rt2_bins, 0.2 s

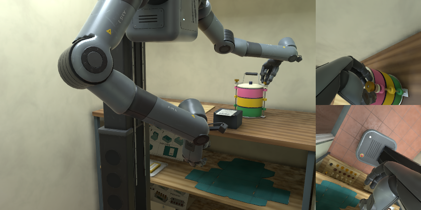R 190 -6 886, 14 92 -36, -29 -31 -91, 35, tips 17 21 124, 26 72 125, 6 73 124, -15 73 121. L 383 720 1047, -27 -12 -95, 41 -91 0, 25, tips 17 -27 123, 25 -68 124, 6 -68 124, -13 -41 61. Base. Camera 356 -883 1244, -35 91 -21, 93 36 -1

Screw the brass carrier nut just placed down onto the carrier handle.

0 128 128 128 128 128 128 163 128 128 128 128 128 128 128 128 128 128 128 128 128 128 128 128 128 128 187 128 128 128 128 128 128 128 128 128 128 128 129 128 128 128
